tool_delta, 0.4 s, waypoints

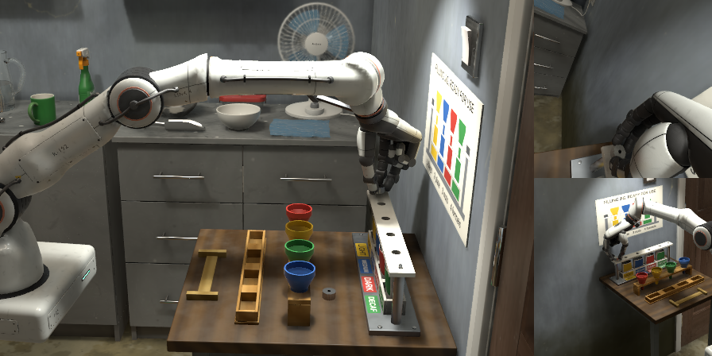R 244 550 1425, 0 100 1, 66 -1 75, 15, tips 22 49 175, 34 86 178, 9 85 177, -14 61 80, -31 60 72. Base. Camera 694, 0 35 94, 100 -1 0

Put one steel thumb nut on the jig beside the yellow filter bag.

R502500501499500531485t502510497i499494498m500495498r500500500l501500500 B500500500
